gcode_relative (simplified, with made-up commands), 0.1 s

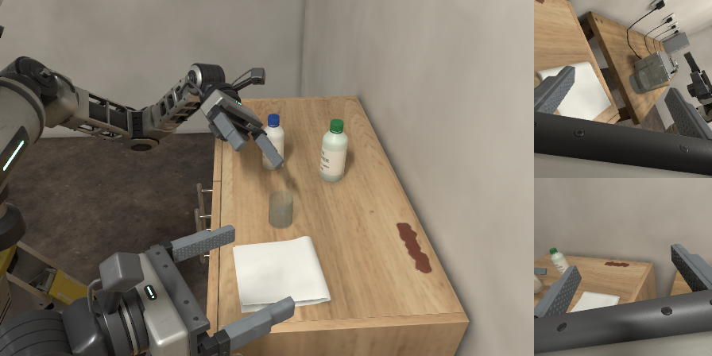R 448 -241 250, 88 47 -7, 47 -88 1, 110. L 471 81 185, 44 -86 -26, -57 -49 65, 110. Camera 443 -560 610, 5 80 -60, 100 -7 0

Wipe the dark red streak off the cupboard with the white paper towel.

T2 G91 G1 X-1.1 Y-21.1 Z-4.4 A2.1 B2.3 C-0.9 S110.0
